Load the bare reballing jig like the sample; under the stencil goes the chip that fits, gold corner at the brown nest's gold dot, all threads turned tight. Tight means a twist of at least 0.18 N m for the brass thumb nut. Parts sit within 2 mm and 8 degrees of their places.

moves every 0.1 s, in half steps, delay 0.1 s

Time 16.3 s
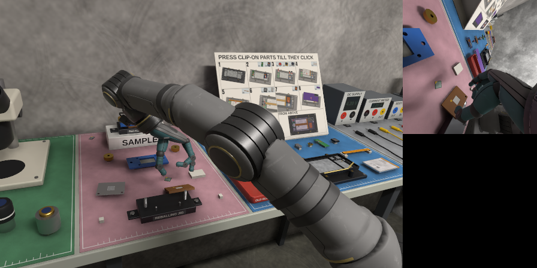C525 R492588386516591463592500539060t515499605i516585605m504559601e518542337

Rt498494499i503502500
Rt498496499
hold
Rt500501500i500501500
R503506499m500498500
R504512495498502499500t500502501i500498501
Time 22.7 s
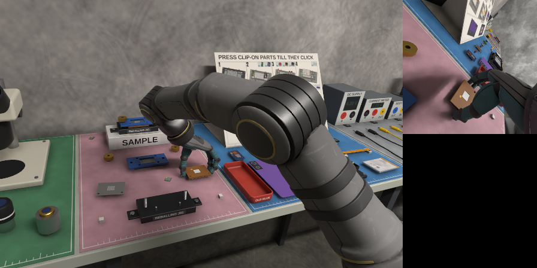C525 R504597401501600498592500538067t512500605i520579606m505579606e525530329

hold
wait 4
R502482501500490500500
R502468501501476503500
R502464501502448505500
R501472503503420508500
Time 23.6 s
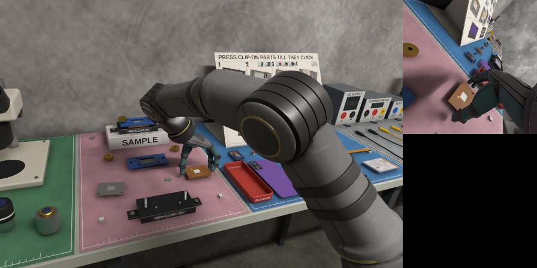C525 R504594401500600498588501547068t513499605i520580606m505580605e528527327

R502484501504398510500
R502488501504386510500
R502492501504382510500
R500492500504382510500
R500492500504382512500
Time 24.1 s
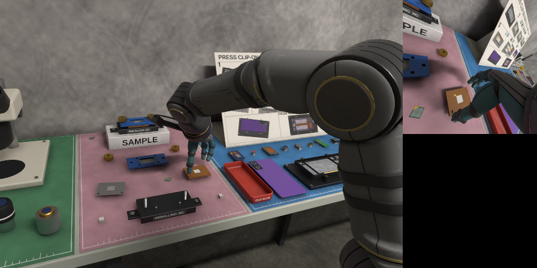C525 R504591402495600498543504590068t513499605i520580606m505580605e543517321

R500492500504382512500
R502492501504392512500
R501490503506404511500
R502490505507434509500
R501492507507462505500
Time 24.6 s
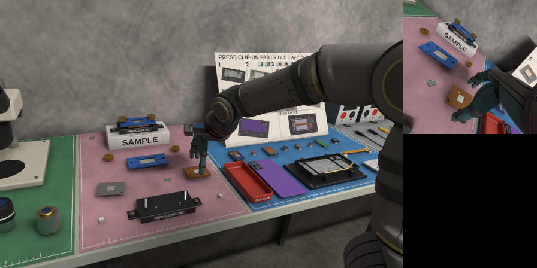C525 R504590401489599494472503596068t513499605i520580606m505580605e559512320

hold
hold
hold
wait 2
Rt500499500i499502500m500496499
Rt500496500i497505500m499481494
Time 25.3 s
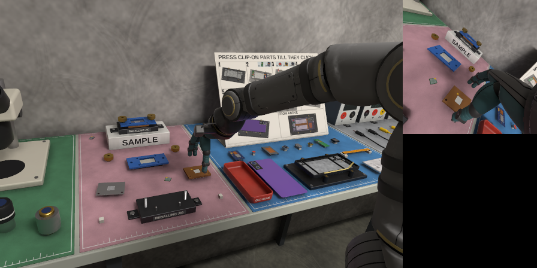C525 R504590402489599495462500592068t513499605i520580606m505580605e560512320

Rt500493499i495507499m499462477
R500500500t500493498i494506498m500464464
Rt500495499i497504499m499479469
Rm501493480
Ri498501500
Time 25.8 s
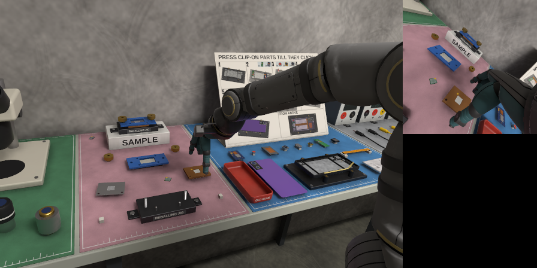C525 R504590402489599495462500592060t512490603i514589604m504538569e560512320

Rm501499496
Rt500502501i499498501m500500498
R499504502
R499506502i500496501
R500510500t500502501i500499501
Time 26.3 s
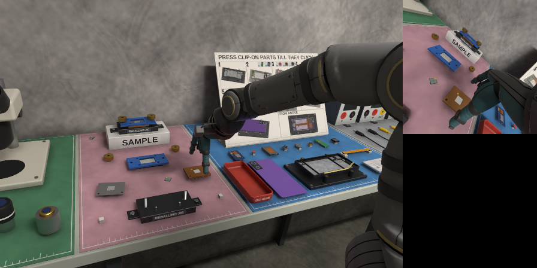C525 R504590402489599495462500592058t512491604i513587605m505537562e560512320

R500510500t500506502i500496501m500500499
R500510500t500504501i500498500m500499500
R499510502t500502500i500499500m500499500
R499512502t500504501i500496501m500500499
R500512500t500501499i500498498m500501500
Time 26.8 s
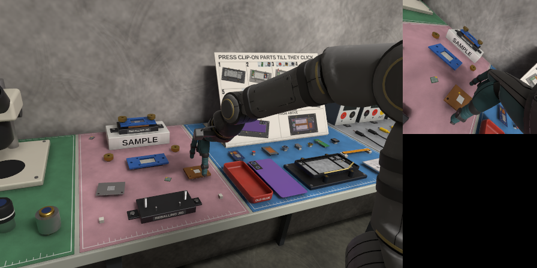C525 R504592402489599495462500592050t513496605i513581606m505536562e559512320

R500512500t500503497i500498496
R500510500t500502495i500499494m500500501
R499510502t500504494i500498494
R499512502t500504494i500496494
R500514500t500505493i500496494
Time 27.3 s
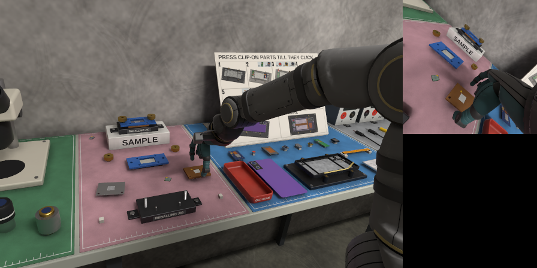C525 R504594402489599495462500592043t513501601i513577600m505537562e558513321

R500518500t500503498i500499500
R500520500t500505499i500496500m500500498
R501522503t499500500i500499500m500500499
R499518502t500502499i500497498
Rt500503500i500497499m500500497
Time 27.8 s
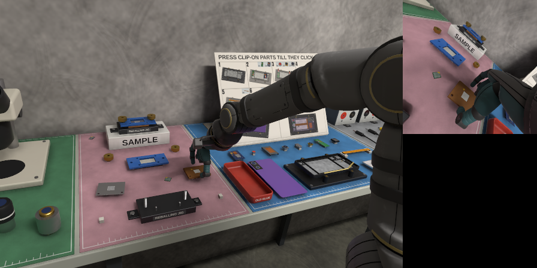C525 R504597402489599495462500592034t513507596i513571597m505537561e557513322

Rt500503500
R502502501
Rm500500497
Rt500498496i500500496m500500504
Rt501505495i501495496
Rt501508496i501492497
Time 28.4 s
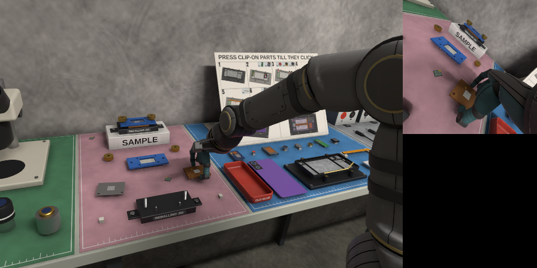C525 R504599402489599495462500592030t513510595i513568595m505536558e556513322

Rt501508498i500496499
Rt499499500i500498499m500500499
Rt499500500i500496498m500500497
hold
Rt500504499i501494499m500500497
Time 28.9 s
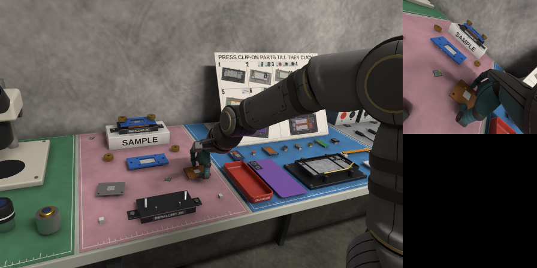C525 R504599402489599495462500592026t513512592i513564592m505537561e556513322

Rm500500497
Rt500504498
Rm500500497
hold
hold
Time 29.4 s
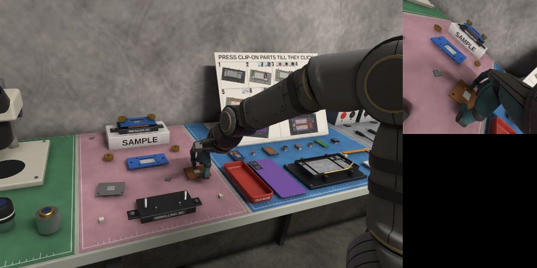C525 R504599402489599495462500592026t514512591i514565592m505537555e556513322

Rm500501498
hold
R498500499
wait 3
R499482502
R496460498
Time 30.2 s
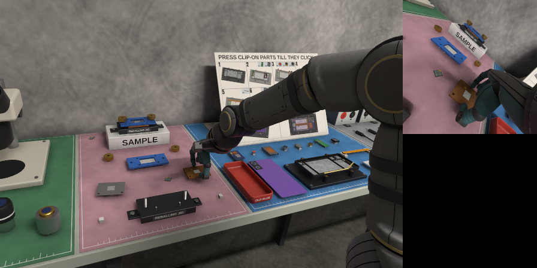C525 R504599402489599495462500592026t514512591i514565592m505538554e556513322

R490436483
R478424458
R462438419
R445462384
R434484357500502500500
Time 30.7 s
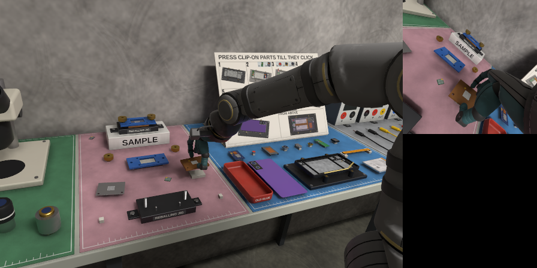C525 R502589397489599495462500592026t514512591i514565592m505538554e563512318

R432496352
R442508374
R457518406
R475518446500502500500
R487512473
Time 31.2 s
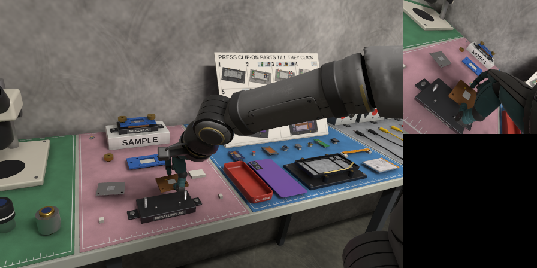C525 R490588372489599496462500593026t514512591i514565592m505538554e570511313

hold
hold
hold
R499500502
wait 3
R499512502497500507500
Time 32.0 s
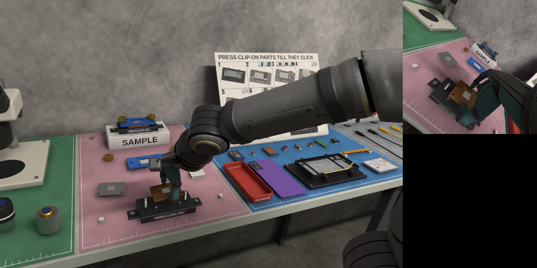C525 R488589368489599496463500593026t514512591i514565592m505538554e569511313

R499524502495500511500
R501532503495500511500
R502530501
R502524501
R500518500
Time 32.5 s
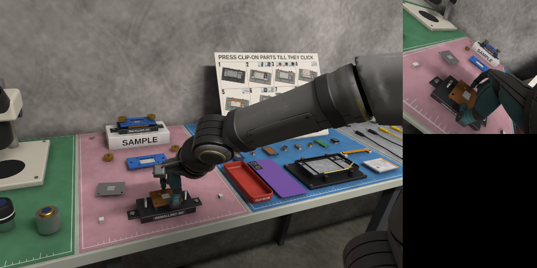C525 R488593368484598494463500593026t514512591i514565592m505538554e569511313

hold
R499504502
hold
hold
hold
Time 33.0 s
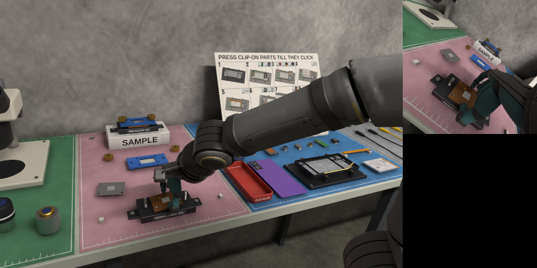C525 R488595368483598494463500593026t514512591i514565592m505538554e567511313

hold
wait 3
R500502500500500506500
R502502501498500510500
R502504501496500514500
R501504503495500513500
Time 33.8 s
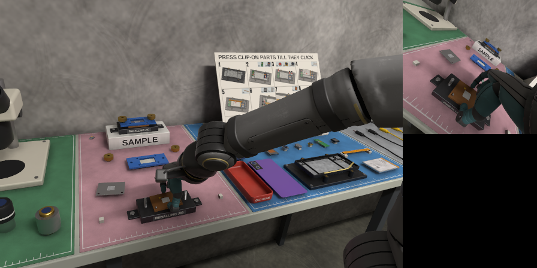C525 R488595368480598493463499593026t513512591i514565592m505538554e568511313

R501506503495500511500
R501506503496500509500
hold
hold
hold
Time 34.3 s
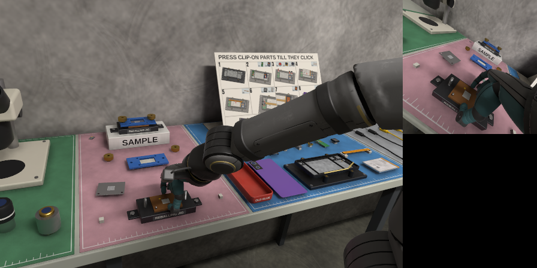C525 R488596368474596491463499593026t514512591i514565592m505538554e569511313

hold
Rt499502500i500495498
Rt500501500i500498500
Rt500499500i500501500
Rt498499500i500502500
Rt500498500i500503500
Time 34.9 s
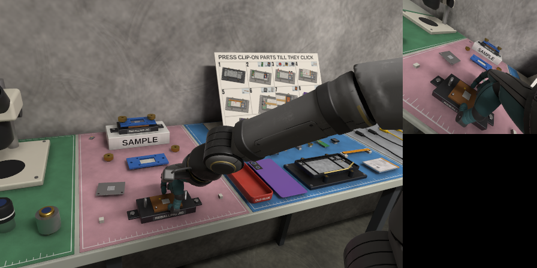C525 R488596368474596491463499593027t513512591i513566592m505538554e569511313

Rt500495502i500506501m500499503
Rt500496501m500500505
Rm500500505
Rm500500505
Ri499500500m500499504
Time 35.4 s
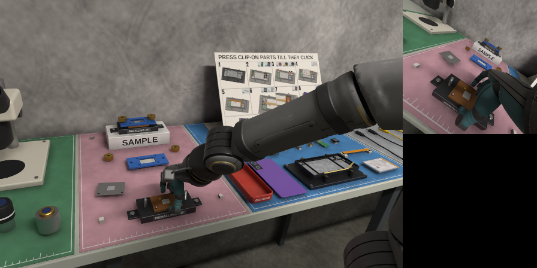C525 R488596368474596491463499593034t513507592i513571593m505537559e569511313

hold
hold
R498472504
R499448508500502500500t500502499i500498498
R498436521500510496500t500503500i500498500
R497446533500520489500t501507499i501494499m500500498
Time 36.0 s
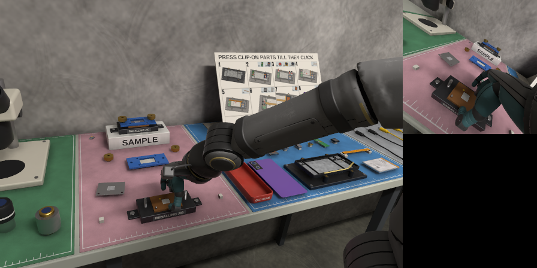C525 R488594368474596491463499593033t513508592i512571593m505536562e570511313

R494464550501530483500t501504499i501497499m500500501
R494482560502536479500t500505500i501495499m500500499
R492492570503540477500t500500499m500500501
R493498573503542477500t500502499i500497499
R492498575501542477500t501509497i501491497m500500499
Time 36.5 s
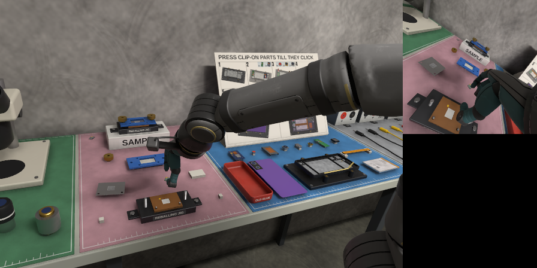C525 R488587377482598495480501598024t513514591i514564591m505536562e565511315

R492500575501542477500t500503499i500496500m500500501
R493508569503542477500t500501500i500497501m500500501
R492518560502538479500t500500501i500500502
R494534545502528486500t501502501
R498544532t501504499i501495498m500500498
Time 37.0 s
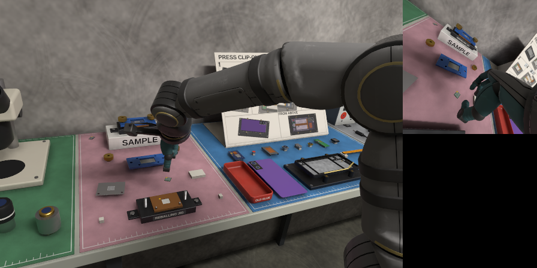C525 R487587391497600499508501600017t513518590i514558591m505536563e549515321

R499538517t500501500i500500499m500501500
Ri500501500
Rm500500501
hold
hold
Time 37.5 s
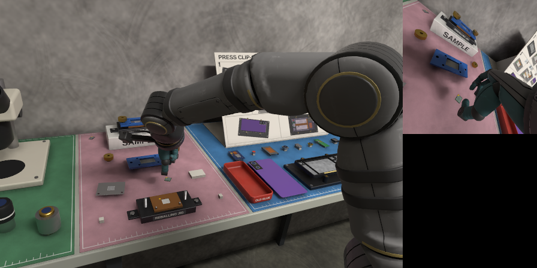C525 R486593395500600499515501599015t514520590i514558591m505537562e543517324

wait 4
R502516501
R502532501
R502544501
R501542503
R502534501
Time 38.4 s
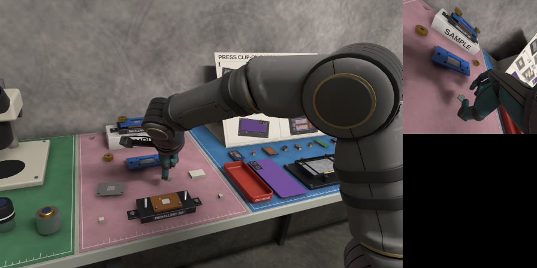C525 R487597395500600499515500599015t514520590i514558591m505537563e542518324

R500526500
R500516500
hold
hold
hold
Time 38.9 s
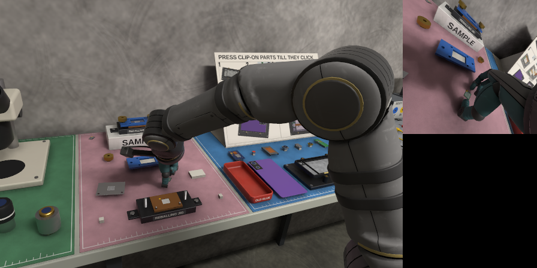C525 R487602395500600500515500599015t514520590i515558591m505537563e540519325

Rt501505500i500496501
hold
R500502500500498500500i500496501
Ri500496501
Rt500502500i501495500
R500504500500500500500t500502500i501495500
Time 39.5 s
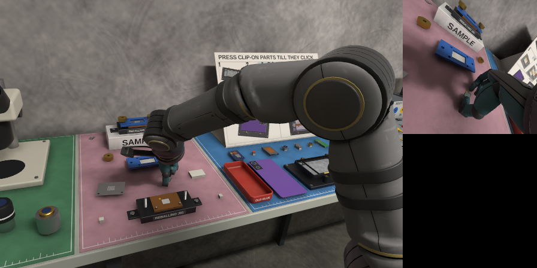C525 R487602395500600500514500599006t515525591i515552591m505536563e540519325

Rt500503500i501495500
Ri500496501
Rt500499500i499500500
R500504500t500502498i500498498m500500498
Rm500500497
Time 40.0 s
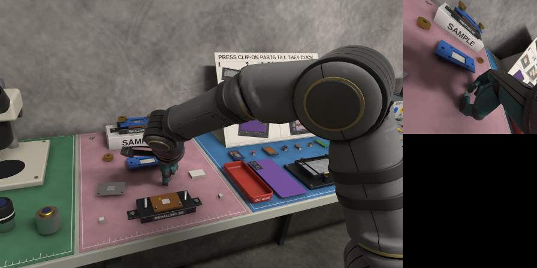C525 R487602395500600500514500599004t515526591i515549591m505536562e540519325

Rt500503499i500496499
Rm500500497
hold
hold
R500496500t500504499m500500497
R500486500
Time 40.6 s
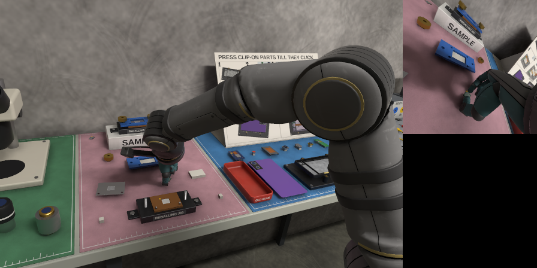C525 R487602395500600500514500599004t515526590i515549591m505537558e540519325

R500468500
R501448498i501496498m500501498
R499428491500496500500
R501418477500486500500
R501432446500460500500
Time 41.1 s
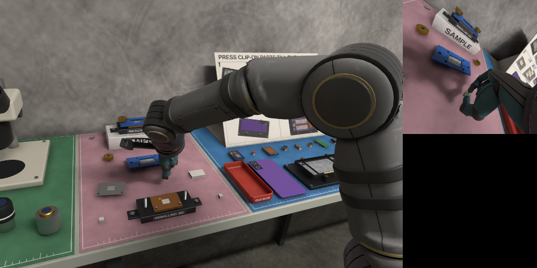C525 R487596394500600500514500599004t515526591i515549592m505537554e542517324

R501454414500432500500
R500478396500416500500
R501496394500416500500
R502516418498436499500
R500530444498458499500
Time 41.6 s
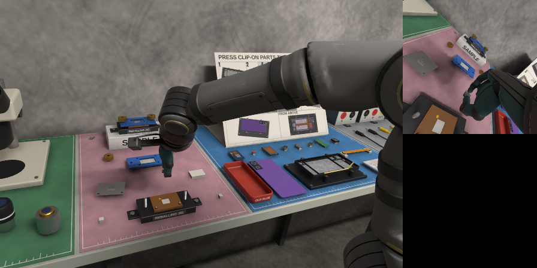C525 R487587380500600500476500597004t515526591i516549592m505538554e558512317

R501528472
hold
R499508497
R500504500
hold
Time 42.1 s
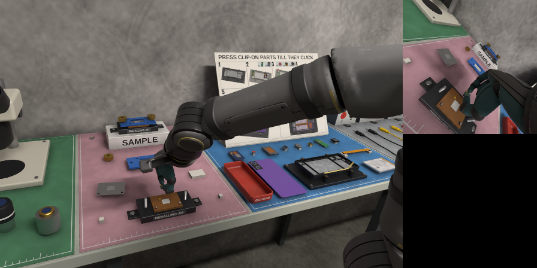C525 R487591373500600500458500591004t515526591i516549592m505538554e562512315

R500500500500500500500
hold
hold
hold
R506508490
R511516479
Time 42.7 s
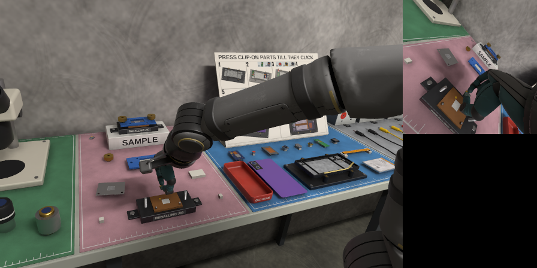C525 R487591372500600500458500591004t515526591i516549592m505538554e562512315

R513526475
R509528480
R505526489
R502520494
hold
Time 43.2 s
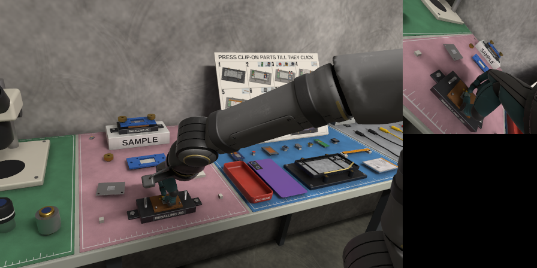C525 R488595369500600500458500591004t515526591i516549592m505538554e563512314

R502506501
hold
R501502503
hold
hold
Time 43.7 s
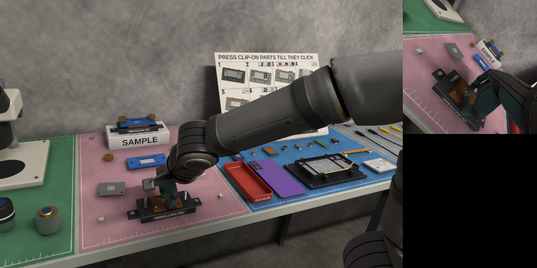C525 R488596369500600500458500591004t515526591i516549591m505538554e563512314

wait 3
Rt500502499i500498499
Rt499500500i500499500
Rt500499500i500501500
Rt500498500i500502500
Rt500497500i500503500
Rt500496500i500504500
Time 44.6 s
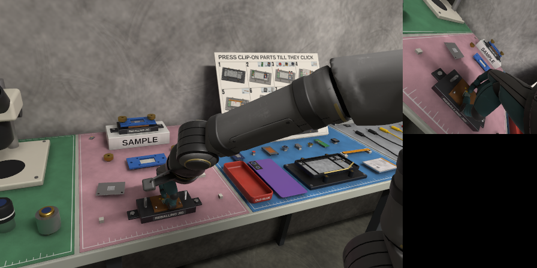C525 R488596369500600500458500591005t514525590i516549591m505538554e563512314

Ri500504500
Rt500497501i499503501
Ri499502501
hold
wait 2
R497472501
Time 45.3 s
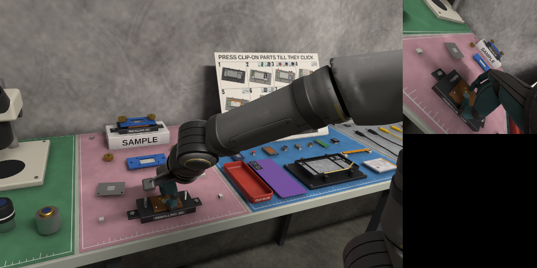C525 R488596369500600500458500591012t514521591i515553591m505538554e563512314

R492446503t500497500i500505500m500500502
R482436507499502502500t500499500m500499504
R469444513498506506500i500504500m500500505
R454466517497510507500t499499500i499503500m500500505
R441482521498514510500t499498500i499503500m500500504
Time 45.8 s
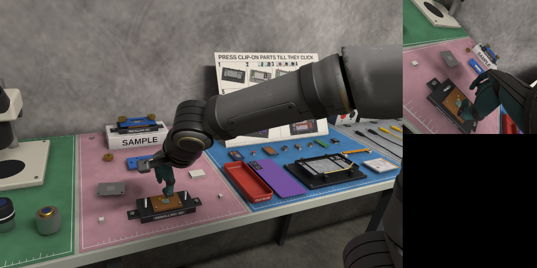C525 R486588370499600499460500592015t514520591i515558591m505537559e564511314

R433492524498514510500t499496500i499504500
R431498525498516510500t500498500i500502500
R429500524498514510500t500495500i500505500m500500501
R429500524497514512500t500498500i500502500
R429500524497514512500t499494500i499506500
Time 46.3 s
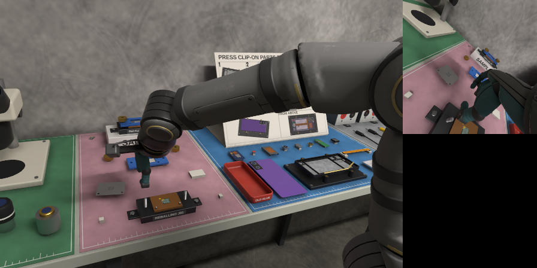C525 R473587374493600498469500595023t513515591i514564592m505537562e554513317

R429500524497516512500t499498500i499502500
R431502525495516511500t499494502i499506502
R435506525495514511500t500497500i500502500
R448520520497512507500t500495502i500504502
R463532515500508506500e457522504
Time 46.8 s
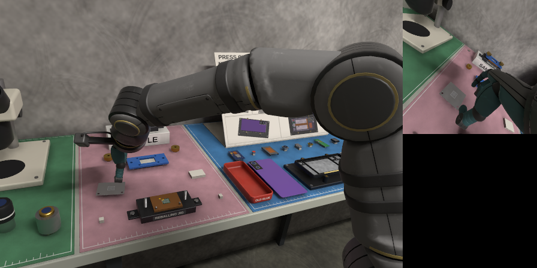C525 R459587378486599496478500598031t513509592i513569592m505537562e542517321

R479530509t501498501
Rt500499500
hold
hold
hold
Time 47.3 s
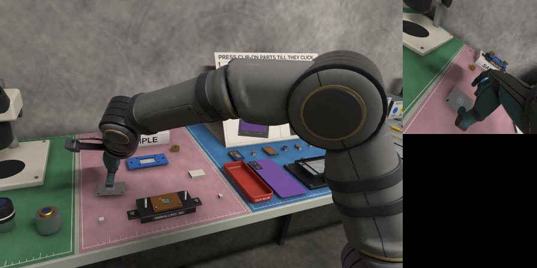C525 R456591380484599497481500598035t513506593i513572594m505537562e537520322

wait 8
R502516501
R502532501
R502542501
R501542503
R501534503
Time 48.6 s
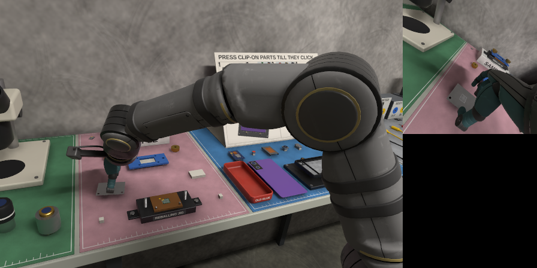C525 R456595380484599497481500598035t513506593i513572594m505537562e536520322

R501526503
R500516500
hold
hold
hold
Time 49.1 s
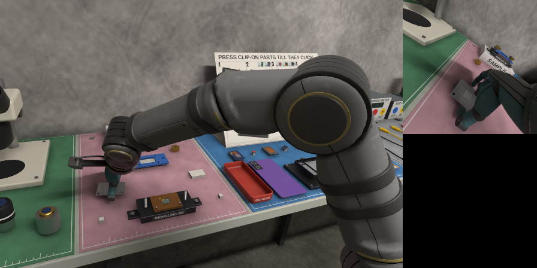C525 R456600380484599497481500598035t513506593i513572594m505537562e534521322

hold
Rt500507497i500495497
Rt501513497i501489497
Rt501512498i501489498
Rt500501499i500499499
Rt500502499i500497499m500500498
Rt500504499i500496499m500500497
Rt501505499i501495499
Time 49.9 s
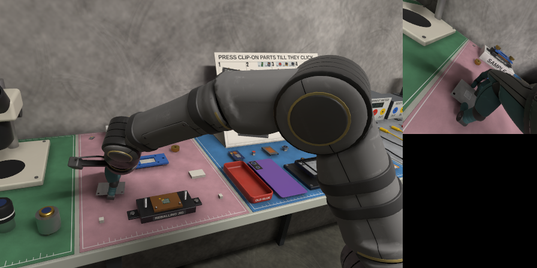C525 R456600380483599497481500598025t513513591i513565591m505537562e534521322

Rm500500497
hold
Rt500503499i500497499m500500497
Rt500502500i500498500
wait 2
R501486503m500500501
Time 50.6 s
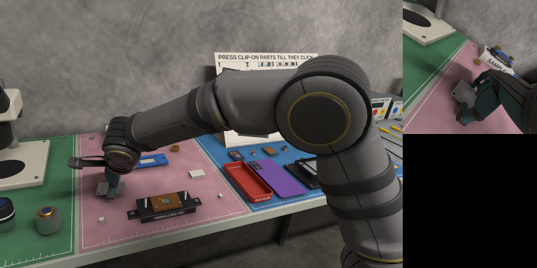C525 R456600380484599497481500598025t513514591i513565591m505537556e534521322

R502468501
R504440500
R515424495
R545428486498492499500
R581448473498486499500
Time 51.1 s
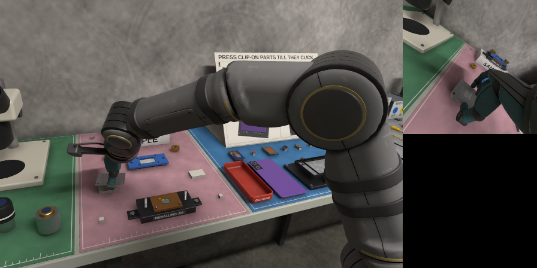C525 R457591379483599497481500598025t513514591i513565592m505537557e537520321

R614470461499480497500
R632486454501476498500
R635496453501476498500
R624504457501478498500
R595516466499482497500
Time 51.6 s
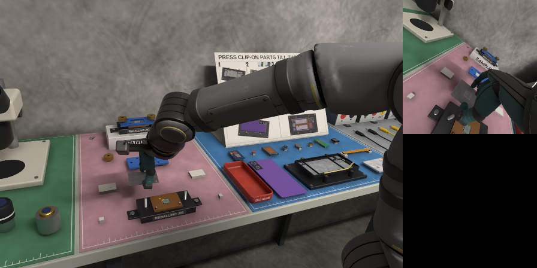C525 R478586372484599495468499595025t513514591i513565592m505537557e558512316

R564528477t500503499i500497499
R533528488m500500499
Rt500502499
hold
R502502501
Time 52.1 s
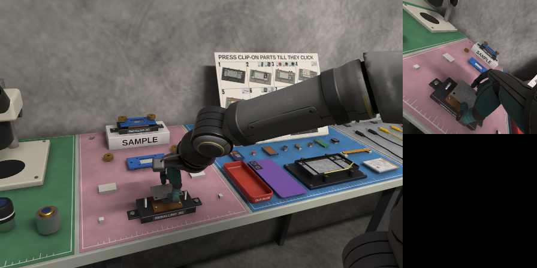C525 R488590368486599494462500592025t513514591i513565592m505537556e570512313

Rm500500501
hold
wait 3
R499512502502500501500
R499524502503500503500
R500532500
